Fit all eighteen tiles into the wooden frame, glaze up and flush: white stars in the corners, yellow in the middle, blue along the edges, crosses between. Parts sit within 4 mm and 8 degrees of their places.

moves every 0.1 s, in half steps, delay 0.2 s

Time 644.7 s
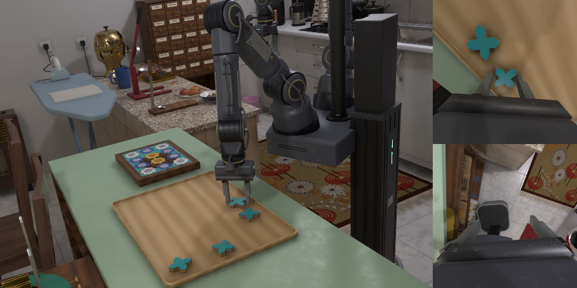C521 R546595743500600500563500578110e618517720 L502668553500600500402500521051e505534574

L500498500500500500496
hold
L503498499500500500496
hold
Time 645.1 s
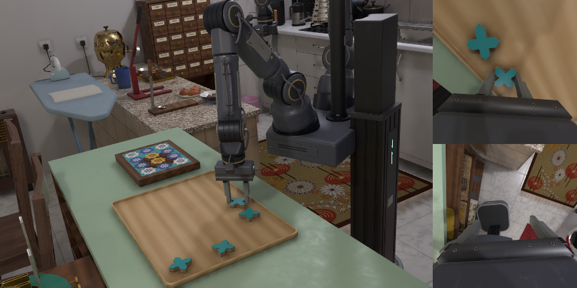C521 R546595743500600500563500578110e618517720 L502668553500600500402500521044e505534574

hold
hold
L502482501
L499464502
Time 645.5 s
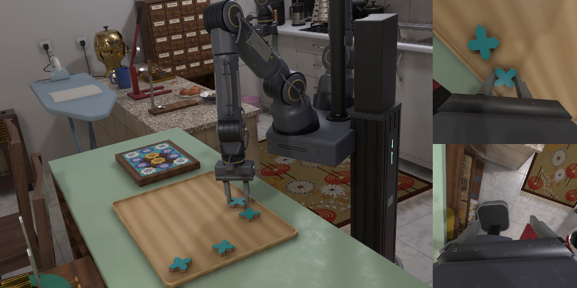C521 R546595743500600500563500578110e618517720 L502668553500600500402500521044e505534574

L493450512
L484448528
L465462553500502500500
L448480574
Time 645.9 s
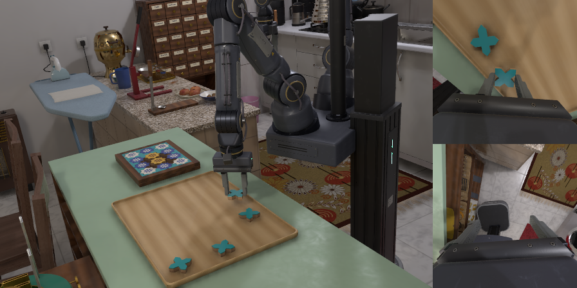C521 R546595743500600500563500578110e618517720 L501660554500600500402500521044e508529580

L439494585500502500500
L437498591
L436498592500502500500
L437498591
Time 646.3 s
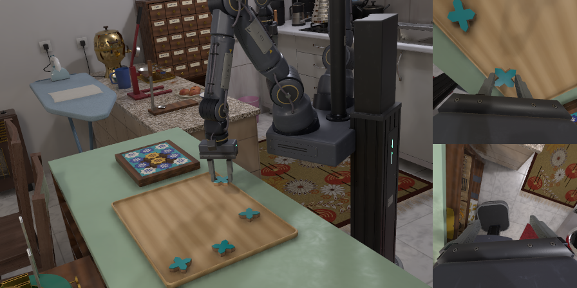C521 R546595743500600500563500578110e618517720 L489656571500600500403501523044e509524590

L438498587502502501500
L437498591
L437498589501502503500
L437500589
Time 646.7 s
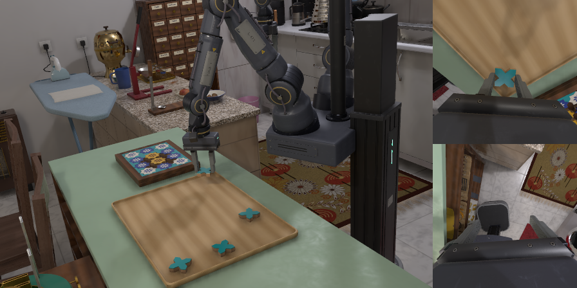C521 R546595743500600500563500578110e618517720 L475656590501600499403501524044e503525603

L437500591502502501500
L437498591
L440498588500502500500
L437498589
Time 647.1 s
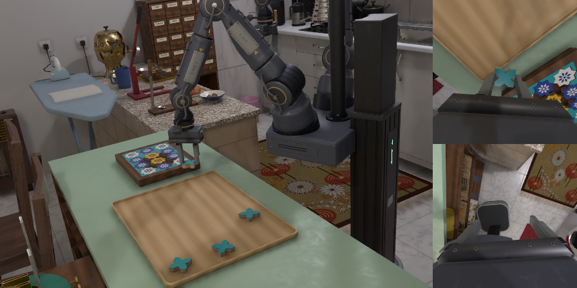C521 R546595743500600500563500578110e618517720 L461656610500600500403501525044e498528617

L437498591501502503500
L437498589501502503500
L441500586
L444500578500502500500
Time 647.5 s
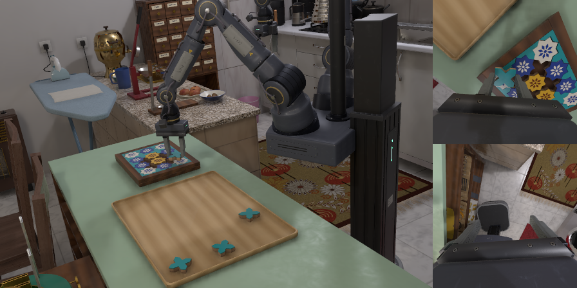C521 R546595743500600500563500578110e618517720 L447656630500600500404500527044e494533630

L452502569
L462506556502502501500
L474512537
L483514521
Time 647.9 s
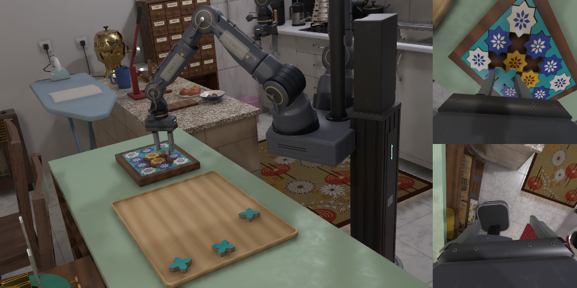C521 R546595743500600500563500578110e618517720 L436657647500600499404501528044e491541641

L492508510
hold
hold
hold
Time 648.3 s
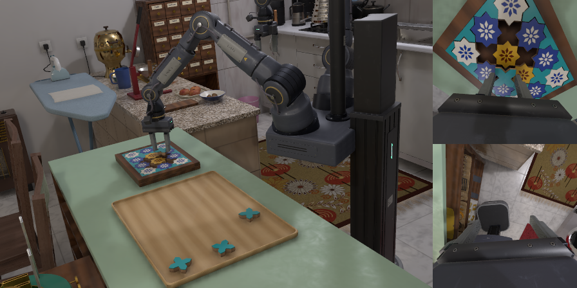C521 R546595743500600500563500578110e618517720 L432659651500600500404500528044e488546644

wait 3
L503506499
L502514501
L502518501
L503516499
L503512499
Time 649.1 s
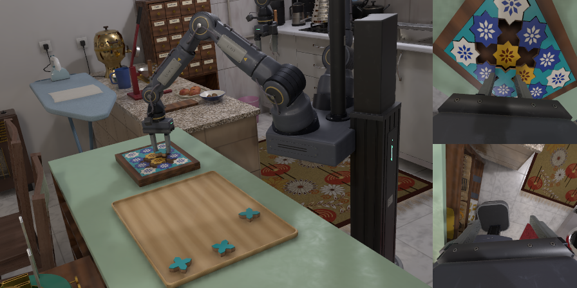C521 R546595743500600500563500578110e618517720 L432661651500600500404500528044e488547645

L501506498500500500510
L501502498500500500507
hold
hold
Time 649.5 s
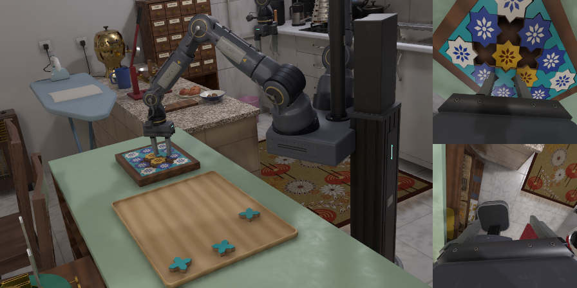C521 R546595743500600500563500578110e618517720 L432664651500600500404500528044e487549645

hold
hold
hold
hold
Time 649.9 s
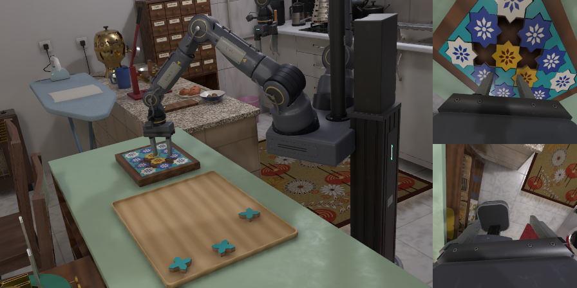C521 R546595743500600500563500578110e618517720 L432664651500600500404500528051e487549645

L503484499
L505470493500502500504
L518468473
L532476453500504500500
L544484436500508500500
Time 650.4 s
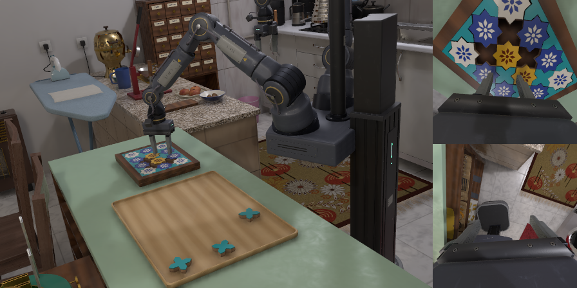C521 R546595743500600500563500578110e618517720 L433661651500600500404500529051e488547644

L554492423500512500500
L557498413500512500500
L558500412500510500500
L559498414500510500500
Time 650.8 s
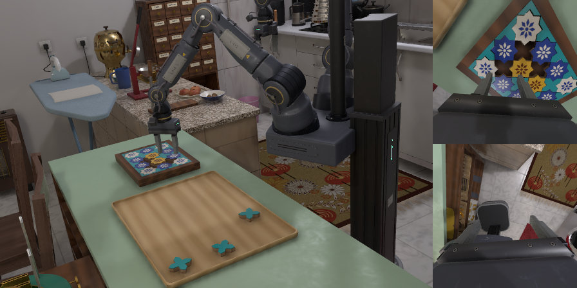C521 R546595743500600500563500578110e618517720 L441657637500600500406500534055e491538636

L559498414498512499500
L558498412498512499500
L558500412500512500500
L560500412500510500500
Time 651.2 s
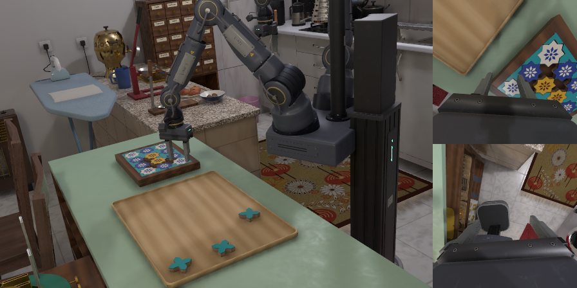C521 R546595743500600500563500578110e618517720 L454657618500600500409500542055e494532622

L560498412500510500500
L560498412500512500500
L560498412498512499500
L557498413498510499500
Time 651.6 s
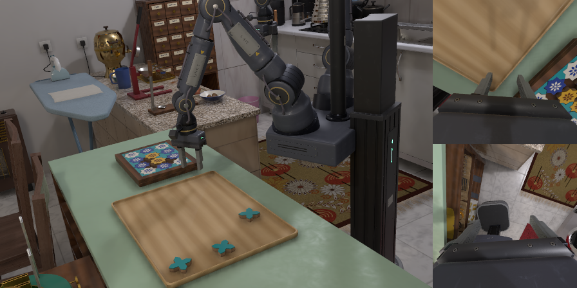C521 R546595743500600500563500578110e618517720 L466657599500600500413499550055e499528608

L558498412500510500500
L561500410500512500500
L559500414498512499500
L559498414498512499500
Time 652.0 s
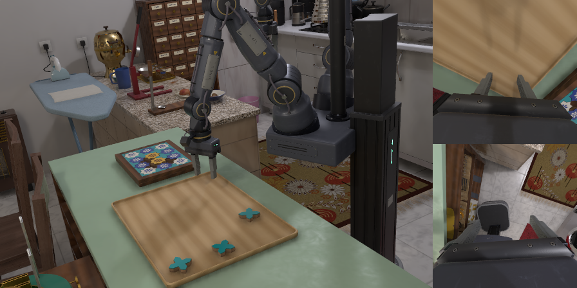C521 R546595743500600500563500578110e618517720 L479657580500600500418499557055e504526594

L560498412500512500500
L558500412500510500500
L561500410500510500500
L557500415500512500500
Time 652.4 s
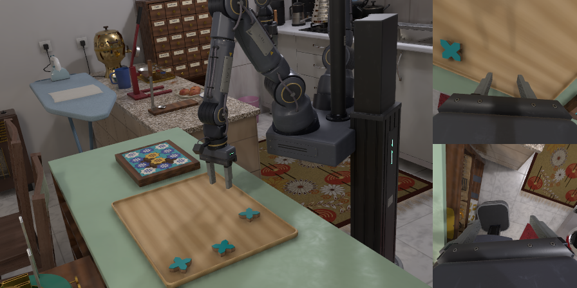C521 R546595743500600500563500578110e618517720 L491657561499600500423500564055e510526584

L554500423498512499500
L546502435498510499500
L537506448500506500500
L526512463
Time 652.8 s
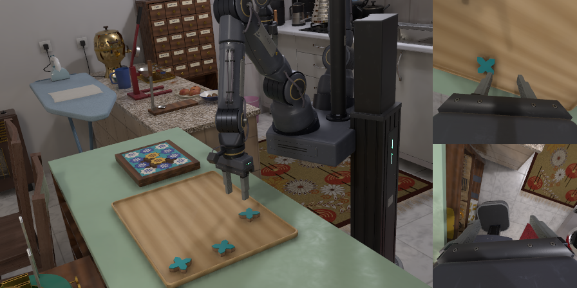C521 R546595743500600500563500578110e618517720 L503658542500600500429500570055e512528575

L518514477
L508508490
hold
hold
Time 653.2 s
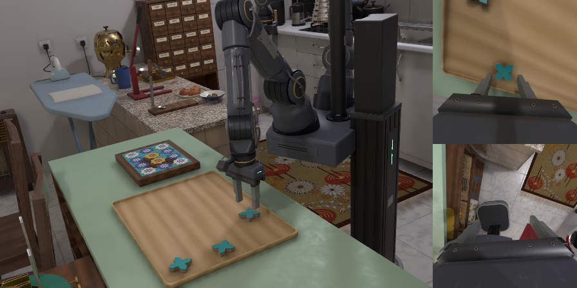C521 R546595743500600500563500578110e618517720 L509660534500600500431499572055e513532569

hold
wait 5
L502516501500502500500
L501530503
L501530503
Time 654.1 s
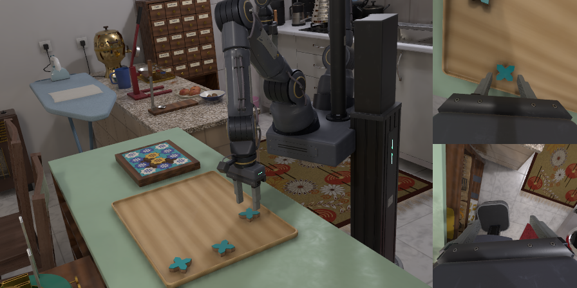C521 R546595743500600500563500578110e618517720 L509660533500600500431500572055e513532569

L502524501
L503516499
L502508501
hold
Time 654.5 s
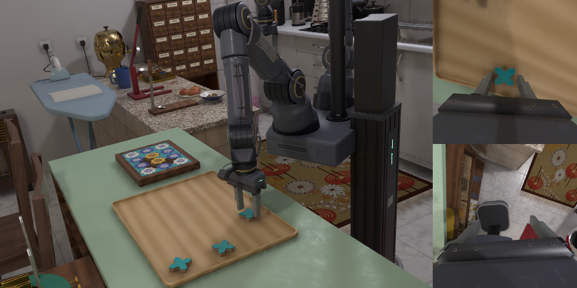C521 R546595743500600500563500578110e618517720 L509667534500600500431500573055e511536565

L502500501
L502500501500500500496
hold
L502498501
hold
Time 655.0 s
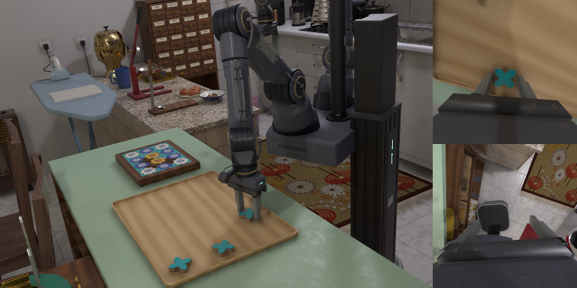C521 R546595743500600500563500578110e618517720 L509668534500600500431500573055e510537564

L500498500500500500496
hold
L502498501500500500496
hold
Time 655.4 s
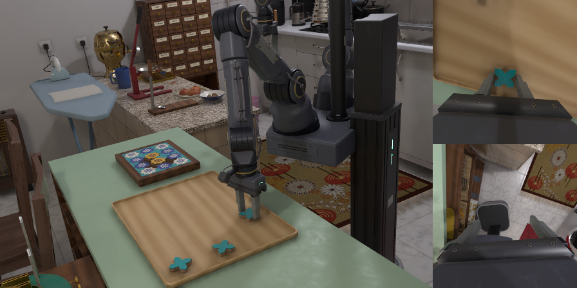C521 R546595743500600500563500578110e618517720 L509668534500600500431500573047e510537564

L503500499500500500496
hold
hold
hold
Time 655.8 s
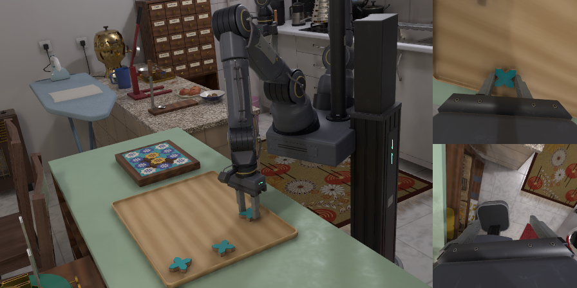C521 R546595743500600500563500578110e618517720 L509668534500600500431500573044e510537564

L502482501
L499464502
L493450512500496500500
L481446525500494500500
L463462547500492500500
